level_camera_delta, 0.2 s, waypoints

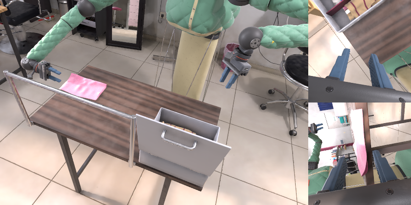R -495 879 1081, 93 14 -35, -16 99 -3, 48. L 371 582 763, -17 98 -9, -37 2 93, 36. Camera 1653, 7 69 72, 100 -10 0

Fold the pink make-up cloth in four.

R502504496503501494500 L516500494501497501500
